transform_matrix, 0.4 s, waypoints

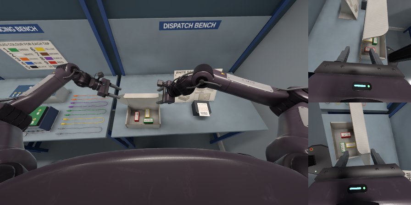R 479 -43 290, 32 49 -81, 94 -12 31, 68. L 551 220 238, 4 -75 -66, -100 -5 -1, 61. Base. Camera 127 -2 790, 53 -2 -85, -3 -100 0
right matrix: -0.052 0.944 0.325 0.479 0.866 -0.119 0.486 -0.043 0.497 0.307 -0.812 0.290; gripper: 0.068
left matrix: 0.026 -0.999 0.039 0.551 -0.661 -0.047 -0.749 0.220 0.750 -0.006 -0.661 0.238; gripper: 0.061
base: 0.000 0.000 0.000

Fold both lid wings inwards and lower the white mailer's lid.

right matrix: 0.113 0.864 0.491 0.510 0.839 -0.347 0.418 -0.130 0.532 0.365 -0.764 0.251; gripper: 0.072
left matrix: 0.101 -0.953 0.286 0.562 -0.723 -0.267 -0.637 0.271 0.683 -0.143 -0.716 0.240; gripper: 0.070
